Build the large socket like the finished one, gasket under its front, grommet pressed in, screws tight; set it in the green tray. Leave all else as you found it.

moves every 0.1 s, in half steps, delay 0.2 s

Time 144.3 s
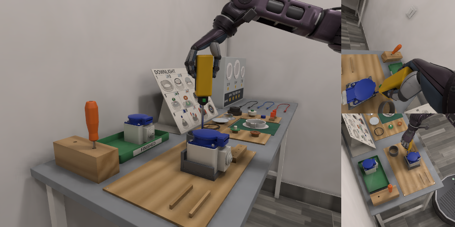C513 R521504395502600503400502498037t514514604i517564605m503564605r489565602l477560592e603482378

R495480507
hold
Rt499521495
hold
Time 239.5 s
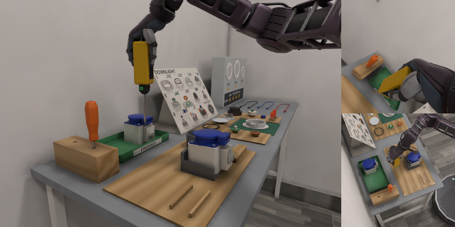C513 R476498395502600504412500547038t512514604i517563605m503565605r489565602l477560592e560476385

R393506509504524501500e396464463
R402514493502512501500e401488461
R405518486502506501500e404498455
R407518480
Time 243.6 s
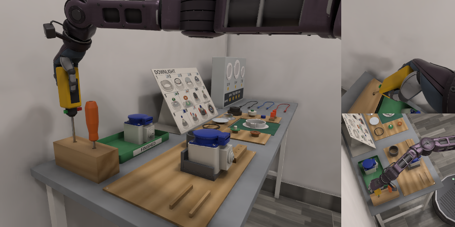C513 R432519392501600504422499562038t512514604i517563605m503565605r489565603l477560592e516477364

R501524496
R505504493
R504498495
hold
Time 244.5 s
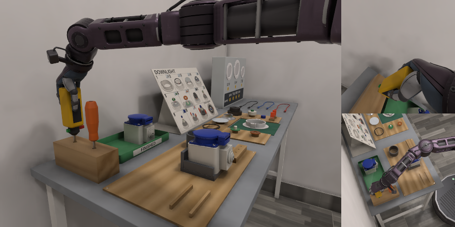C513 R431526393501600503422499562038t513514604i517563605m503565605r489565603l477560592e516480364

Rt500496500i500504500m500504500r500505499l500505500
Rt499491500i500511500m500511500r500510499l500513500
Rt499490500i500511500r500510499l500514500
hold
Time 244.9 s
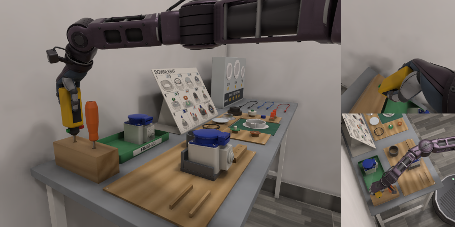C513 R431526393501600503422499562045t513510604i517567605m503569605r489569603l477564592e516480364

Rt500497500
Rl500503499
hold
Rt500501500
hold
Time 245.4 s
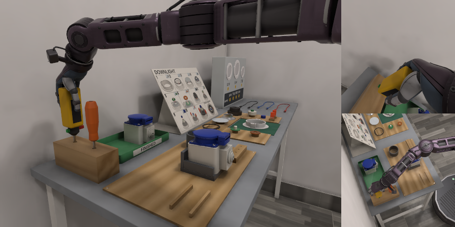C513 R431526393501600503422499562063t512502604i517576605m503577605r489577602l477578591e516480364

hold
R503464497
R503430497
R512410496502496501500
R526414493504488501500
R550444492506476500500
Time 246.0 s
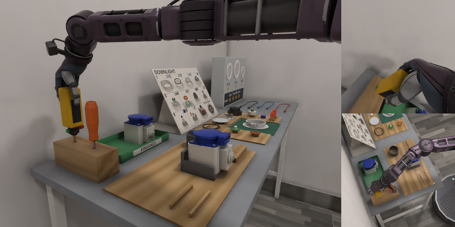C513 R431518393501600503422499562062t512502604i517576605m503577605r489577602l477578591e517475365

R573478490510466502500e594486567
R587500487513462501500
R590504484512460503500
R590506484511460500500
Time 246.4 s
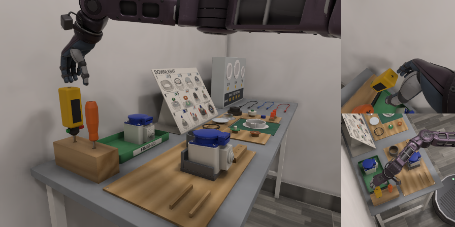C513 R442509392499600509412495547062t512502604i517576605m503577605r489577602l477578591e533471376

R588504485511460500500
R588506485513460501500
R588506485512458503500
R589508486510458502500
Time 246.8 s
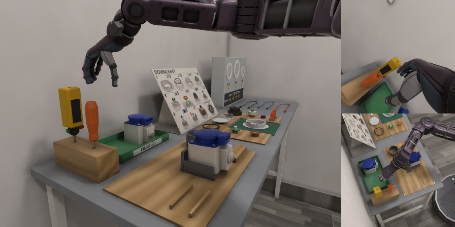C513 R459510390495598517403491522062t512502604i517576605m503577605r489577602l477578591e554474384

R589512488511460500500
R587518487511460500500
R587524487513460501500
R587530487512460503500
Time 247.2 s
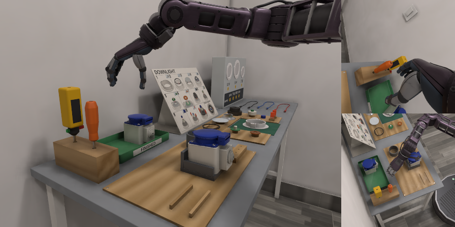C513 R476511387488597523401489493062t512502604i517576605m503577605r489577602l477578591e573479385

R587534487512460503500
R587534487511460500500e589522477
R587534487511460500500e582524472
R586534489511460500500e581524470
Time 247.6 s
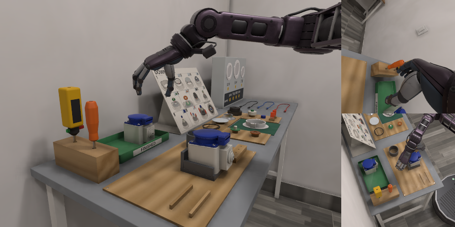C513 R493517385479594527407489465062t512502604i517576605m503577605r489577602l477578591e592483382

R586534489512460503500e579522465
R586536489513458501500e573522462
R586536489513460501500e570524459
R584536488511460500500
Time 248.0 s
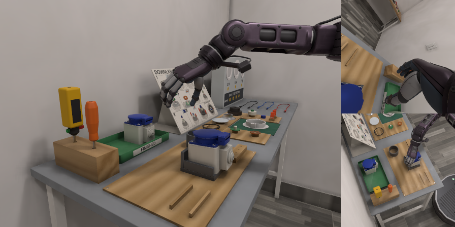C513 R511524383471592528420492441062t512502604i517576605m503577605r489577602l477578591e608487375

R582534489511460500500
R570528491510466502500
R555522492508474501500
R532512495504484500500
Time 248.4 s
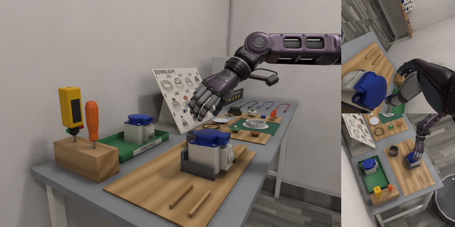C513 R527531381462589526439497421062t512502604i517576605m503577605r489577602l477578591e619492367

hold
hold
R496500499
hold
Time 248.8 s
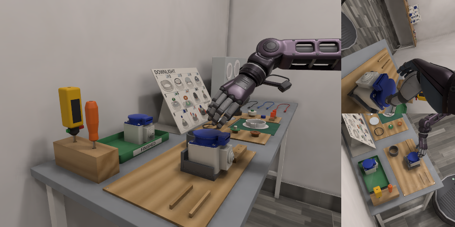C513 R533533380459588524447499415062t512502604i517576605m503577605r489577602l477578591e621493365

hold
hold
R496502500
R495502502
hold
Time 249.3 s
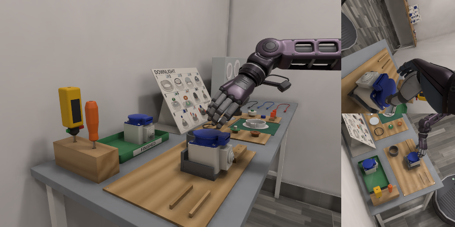C513 R533533380460588524447499415062t512502604i517576605m503577605r489577602l477578591e621492365

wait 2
Ri500501500
Rt500494499i500508498m500503499r500501500
Rt500482497i500519494m500514497r500508499l500504498
Rt499474491i500526489m500522493r500518495l499512494
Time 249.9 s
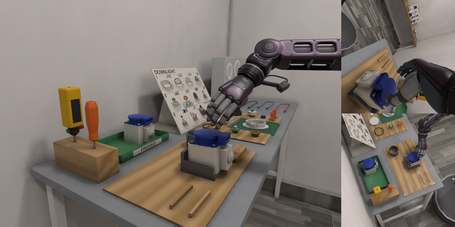C513 R533533381460588524447499415065t512501604i517579605m503578605r489577602l477578591e621492365

Rt499476487i500524487m500527488r500528489l498519488
Rt500485488m500518490r501522490l498521483
Rt500492493m500511493
Rt501497496i500502498r500507495
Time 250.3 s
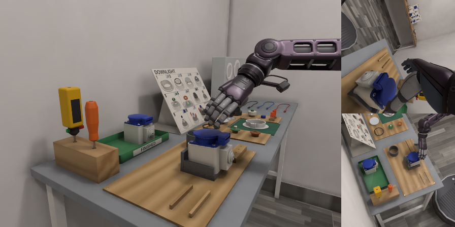C513 R533533381460588524447499415081t512472593i517608592m503606594r489604593l475597579e621492365

Rl499503496
R496506499501500498500t501504504i500492507m500491507r500490507l502492508
R488526502500500494500t500511509i500489509m500488509r500487509l502489510
R483544506497500490500t500511509i500488509m500488509r500487509l501495505
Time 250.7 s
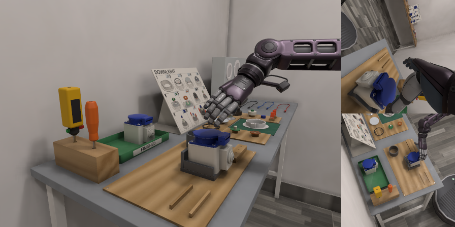C513 R532534381460588525447499415081t513470590i517608592m503608593r489608591l475602574e621492365

R479550509497500492500t500508505m500495503r500495503l500497503
R482546508498500495500t500505502i500495503m500496502r500497502
R484542507t500503502m500499500e480508513
R487540506t500499499i500495502m500496502
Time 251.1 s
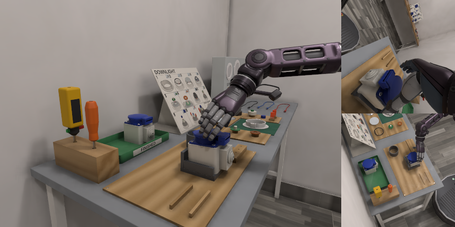C513 R529543382464591523447500415081t513481599i517596601m503597601r490596599l476593582e615491370

R486538507t500496498i500499500m500499501
R487534506t500502501m500501500
R492520503t500506502i500497501m500499500
Rt500503501i500501500m501500500
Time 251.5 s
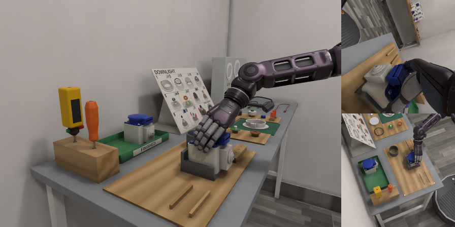C513 R527550384465591523447501415081t513481599i517593601m503595602r490595599l476593582e612492372

Rt500503501i500498501m500498501
Rt500497499i501502499m500501500
Rt500500501i500499501m500498501r500498501l500497502
Rt500503502i500497502m500495502r500495503l500493504
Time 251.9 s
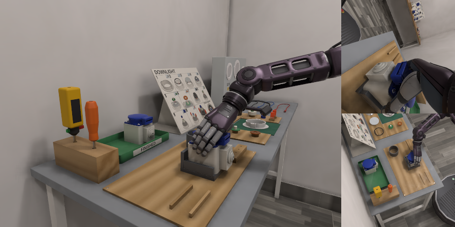C513 R527551384465591523447501415081t513485601i517592602m503594603r490595599l476593582e611492372

Rt500505503l500494504
Rt500506503i500496502m500496502r500495502l500497502
Rt500502501i501500500m500496501r500494500
Rt500501500i500499500m500494500l500499501
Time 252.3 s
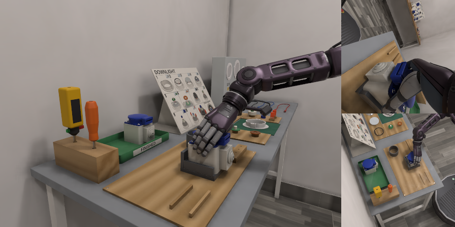C513 R527551384465591523447501415081t512486602i517592603m503589605r490590602l476587587e611492372

Rr500496500
Rm500495500r500495500
Rm500495500r500495500l500496502
Rm500495500r500495500l500496502
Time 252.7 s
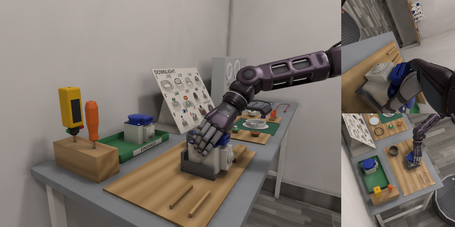C513 R526551384465591523447501415081t512487602i517591603m503582605r490581602l476584588e611492372

Rt500508502i500494502m500498500r500499500
Rt500520504i500489503m500496500r500497500
Rt501531503i500484504m500493500r500496501
Rt501531503i500483504m500492500
Rm500492500r500495501
Rr500496500
R499504502
hold
R499500502
R499484502
R499470502
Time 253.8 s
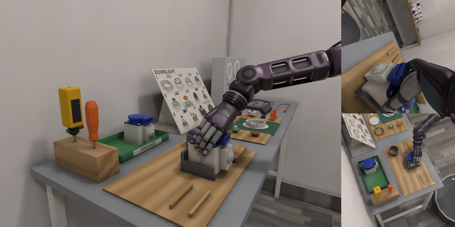C513 R526551384465591523447501415081t512490603i517589604m503581605r490581602l476583589e611492373

R498458499
R496452499
R492444499i500487503r500498500
R484442507
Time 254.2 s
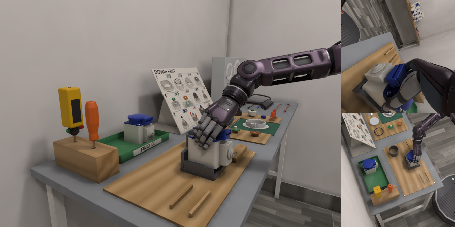C513 R527545384465591523447501415081t513490603i517587605m503580605r490580602l476581590e612491372

R468456515
R461476521
R471490514t499530502m500492500r500501500
R487496506t501534502i500482502m500488499r500496500l500496502
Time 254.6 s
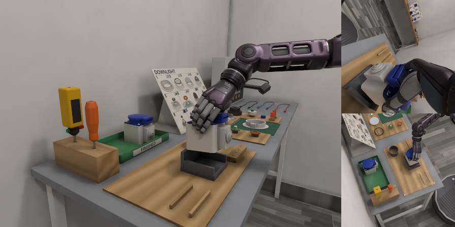C513 R523536387465591523447501415079t513491603i517585605m504580605r490578602l476581590e608489375

Rt501534502i500482502
Ri500483501
Rr500496500
R474500505502508501500
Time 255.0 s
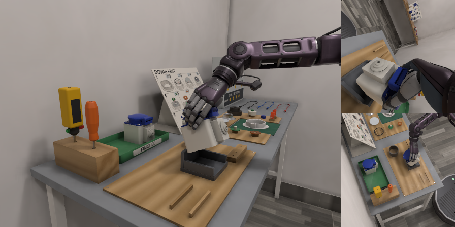C513 R520535388465591523447501415075t512493604i518582606m504578605r490575602l476577591e607489376

R443500514502518501500r500498500
R411502523503526503500r500499500
R391506530503532503500t495532500i499483501m500489499r500496500l500499500
R379510534504536506500t492531500r500496500
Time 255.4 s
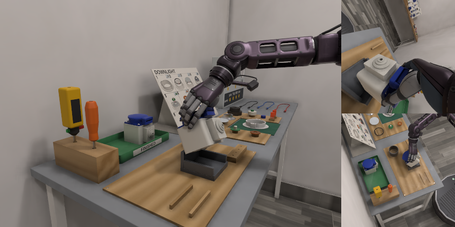C513 R514535390467591526440501420069t521497605i519582606m504575605r490574602l476577591e600487379

R375512532506536507500t495526498i499486500r500495500l501495502
R384506531506534507500t499523498i499483500m500498500l502495501
R389506536506530507500t495527497m500497500r498497500l502496501e396482513
R396508540504522506500t496525496i500482500r499496500
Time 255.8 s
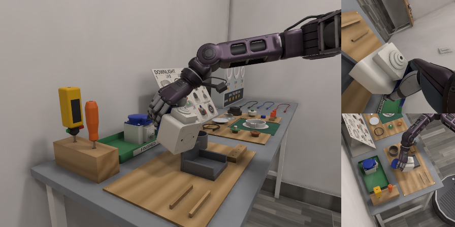C513 R491536397473590535423502436058t519503606i518581606m504567604r491575602l474577591e580483385

R402508545503514503500t497523496i501483500m500497500l501499500
R407510549t500522496i501482499m500497500r499495500
R410510553502504501500t499524495m500497500r499496500e384514482
R418518549i500482499m500497500l501499500e384526473
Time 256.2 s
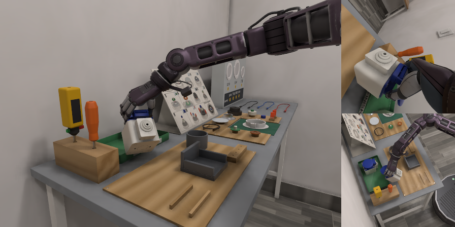C513 R471539406476588540415501447048t516510606i517577606m504563604r491573602l477572592e559482385

R426526546t500526494e393540462
R449538531501500503500t500526493i500478498m500496499e409548464
R470548516t501527493i500477498m500495499r499496500l500499500
R489554506t501529493r498497500
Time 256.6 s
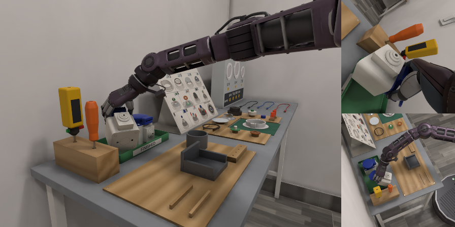C513 R455542416476589540415501448050t515508605i517580605m504561604r492576602l476572592e538488379

R497558503r497497500
R497564501
R497566501m500499500
R497560501t500533493i502470499r499496500
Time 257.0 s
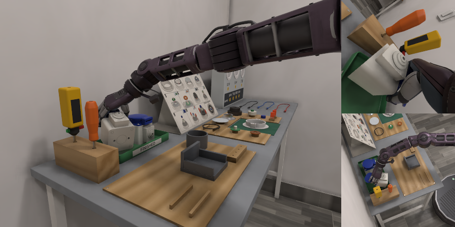C513 R453546418474590536414495449050t513506604i516583604m504556603r491579602l473574591e531493375

R499538504t497533493i502472499m500498500
Rr497495501
hold
Rl503498500
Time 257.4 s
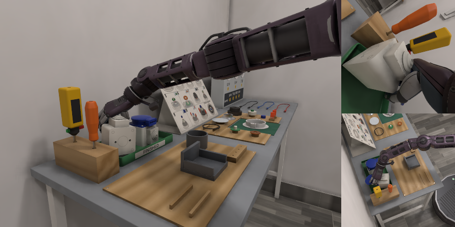C513 R453550417474590536414496449043t517508604i515573604m503554603r492579602l474573592e531495374

R499524502
R498510499t498527495i502482499m500501500r497496501
R499498497t498521498i502486500m500503501r497497500
R499498497t498513499i503489500m500505501r497498500
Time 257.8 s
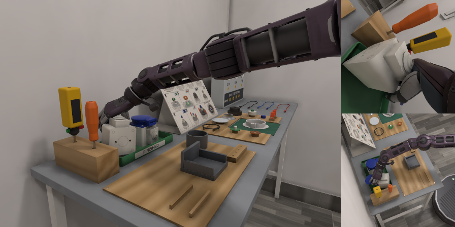C513 R453550418474589537414496449041t516509604i515572604m503553603r492579602l475572592e532495375

Rt501492502i502492501m500507502r497500500l502499500
Ri502493501r497499500
Rt500496501i502495501
Rt500505500i502491500m500497500r498499500l502500500
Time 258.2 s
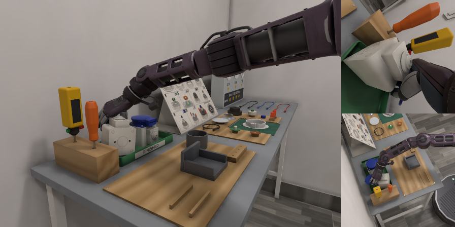C513 R453550418475589539415499448034t513517604i516570605m503557604r492578602l475570592e533494375

R503502499t500508499r499499500
R503506499t500509498i501492499
R502508501t500510498i501491499m500497499
R504512501t500510498i501490499
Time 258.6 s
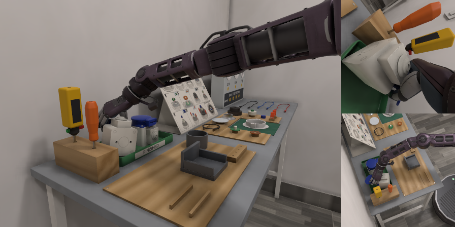C513 R452550418475588540415499448033t514516604i516567605m503556605r491578602l476569592e532494375

R503514503t500510499i501490499m500497499
R503516503t500511499i501489499m500498500
R502516501t500511498m500498500
Rt500513498i502488499
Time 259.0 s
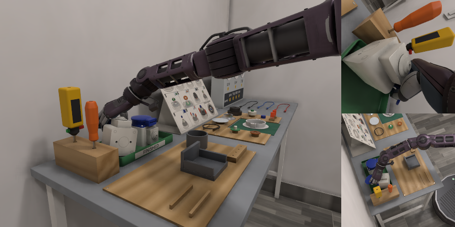C513 R453551418474588539415498448027t514519603i516565605m503553604r492579602l476569592e531495374

Rt501514498i502488499m500498500
Rt501515497i502487499
Rt501516496i502486498m500498499
R501510498t501517496m500498499r498496501
R500502500t501517496i502485498
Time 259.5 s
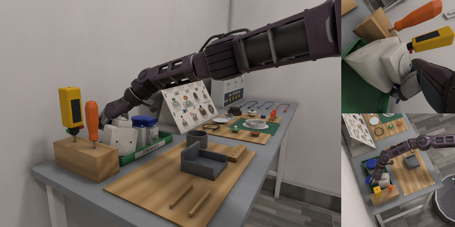C513 R453551419474588539415498448023t514522602i515564605m503550603r492580602l476569592e531496374

R498498499t501518496i502485498m500498500
R498496499t501518495i502484498r498496501l501499500
R501498498t501519495i501483497m500498500
Rt501519494i501482496m500498499r498496501
Rt501520493i501482496m500497499
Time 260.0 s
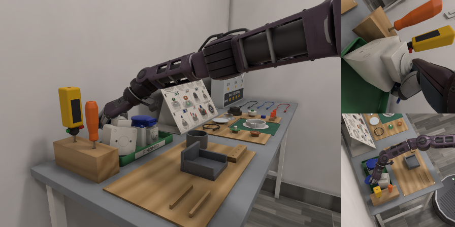C513 R452551419475588539415499448018t514525602i516563605m503548603r491581602l476570592e531495374

Rt501520493
Rt500511498i502490499m500504501r498498500l500502500
R503498497t498486504i502510502m500519504r498505499l500512497
R501496496t498466502i502528499m500538502r498511498l501518493
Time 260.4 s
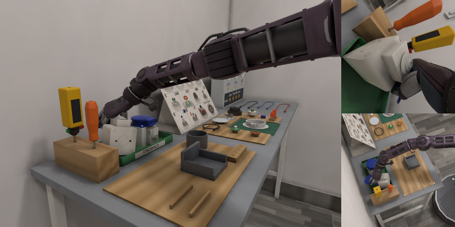C513 R452551419475588540415499448014t515527601i516560604m503547603r491582602l476569592e531495374

R498494493t498461498i502531496m500539499r498512498l502516493
R498490493t500471495i501522495l501511494
R500492494t500486496i501513496m499514496l499506496
Ri501507497m499508497l499504498
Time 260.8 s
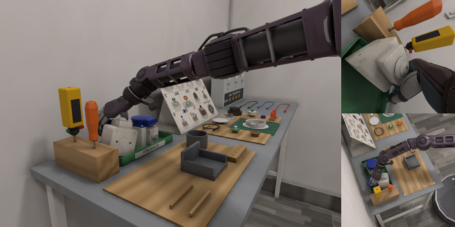C513 R452550419476588540415500448081t513493604i517589603m504585605r490595600l477587585e531494375

Ri500501499m499505498
Ri500497501m500501500
hold
hold
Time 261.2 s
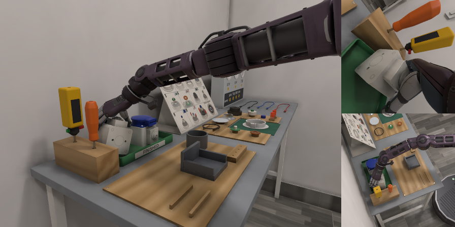C513 R452550419476588540415500448081t513484601i518596600m503596602r490595600l476593582e531494375

R505498498
R506496496
hold
hold
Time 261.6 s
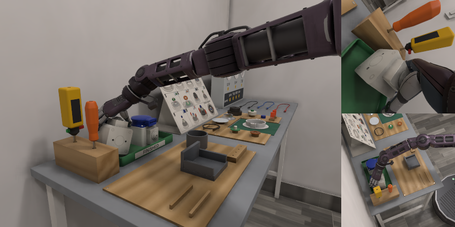C513 R452550418476588540415500448081t513484601i518595601m503595603r490595600l476593582e532494375

hold
hold
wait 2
R503496497496494509500t500498499i500502499m500502499r500502499l500502499
R504496495493490519500
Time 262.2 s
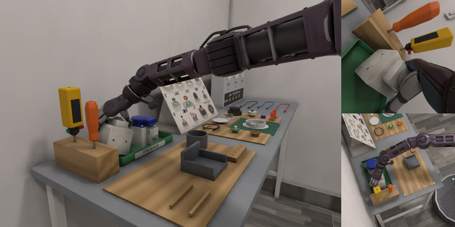C513 R453549418476588540415500448081t513484601i518595601m503595603r490595600l476593582e533493375

R506494496490486526500i500501499r500501499
R506492496490484530500
R505490498489484532500
R506492496490484530500e456528465
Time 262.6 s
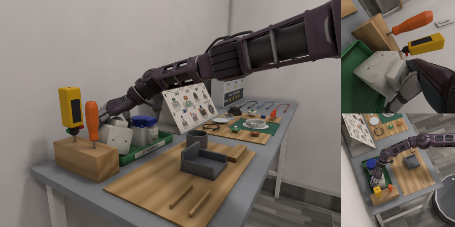C513 R453548418459585532421484441081t513482600i518596600m503597602r490597599l476593582e535498376

R506500490490488524500e475524475
R512506481493492517500e527524508
R520506478500496511500e585524536
R526504474503500508500e599522539
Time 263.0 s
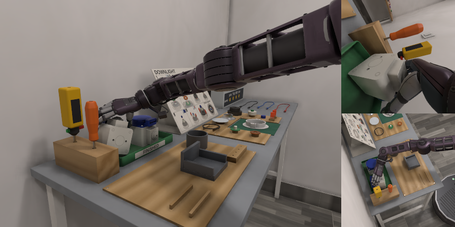C513 R453548416442578523430467436081t513482600i518596600m503597602r490597599l476593582e533503373

R523508470e578516525
R516510472e547514512
R507514477e523514503
R505516483e512516498
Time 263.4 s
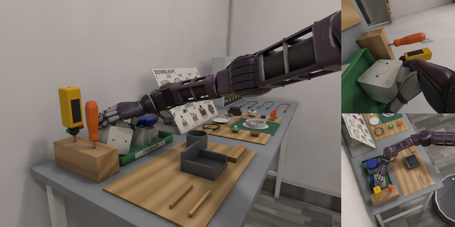C513 R457550412440576524432466436081t513482600i518596600m503597602r490597599l476593582e548506379

R503512488
R501508492
R498506495502500501500t501501500i501499501
hold
